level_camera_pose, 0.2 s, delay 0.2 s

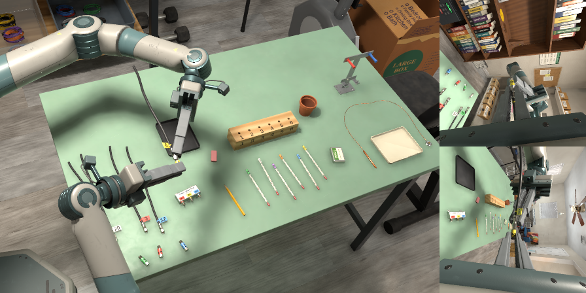R 9 962 641, 76 32 57, 40 -92 -2, 11. L 4 955 690, -15 22 -96, 2 -97 -23, 10. Camera 2071, 9 80 60, 99 -11 0
R502741410576532557540408498011 L501739422485522404502403477010

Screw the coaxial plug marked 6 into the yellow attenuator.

R502741410576532557540408499000 L501737422495555417447428455008
